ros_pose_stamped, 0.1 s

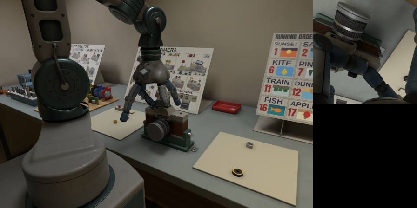R 381 50 109, 0 0 -100, 32 95 0, 0, tips 0 -9 128, 102 0 153, 0 9 128, -103 0 153. Base. Camera -90 -313 350, 75 56 -35, 59 -81 -3
pose: {position: {x: 0.3808, y: 0.0497, z: 0.1089}, orientation: {x: 0.161, y: 0.987, z: -0.001, w: 0.001}}
gripper: {position: 0.0000}
thumb: {thumb_x: 0.0000, thumb_y: -0.0086, thumb_z: 0.1278}
index: {index_x: 0.1022, index_y: 0.0000, index_z: 0.1532}
middle: {middle_x: 0.0000, middle_y: 0.0093, middle_z: 0.1279}
ring: {ring_x: -0.1033, ring_y: 0.0000, ring_z: 0.1527}
base: {forward: 0.0000, left: 0.0000, turn_left: 0.000}

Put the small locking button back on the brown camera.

pose: {position: {x: 0.3807, y: 0.0498, z: 0.1072}, orientation: {x: 0.161, y: 0.987, z: -0.001, w: 0.001}}
thumb: {thumb_x: 0.0000, thumb_y: -0.0067, thumb_z: 0.1259}
index: {index_x: 0.1023, index_y: 0.0000, index_z: 0.1531}
middle: {middle_x: 0.0000, middle_y: 0.0054, middle_z: 0.1248}
ring: {ring_x: -0.1030, ring_y: 0.0000, ring_z: 0.1530}
base: {forward: -0.0001, left: 0.0000, turn_left: 0.000}
